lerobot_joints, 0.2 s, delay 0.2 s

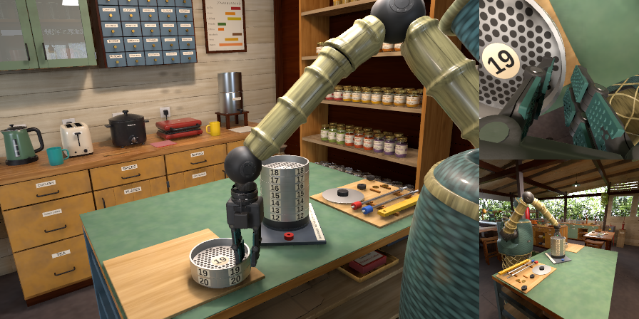R joints 142 -3 52 112 -38 -47 119, 528 185 64, 0 1 -100, -71 -71 0, 24. Torso joints 538. Camera -139 583 529, 83 -49 -27, -52 -85 -6
{"j1.pos": 142.3, "j2.pos": -2.9, "j3.pos": 51.6, "j4.pos": 112.4, "j5.pos": -38.2, "j6.pos": -46.6, "j7.pos": 119.0, "grip.pos": 22, "t1.pos": 538.0}

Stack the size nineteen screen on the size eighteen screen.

{"j1.pos": 142.3, "j2.pos": -2.9, "j3.pos": 51.5, "j4.pos": 112.4, "j5.pos": -38.1, "j6.pos": -46.6, "j7.pos": 118.9, "grip.pos": 0, "t1.pos": 538.0}
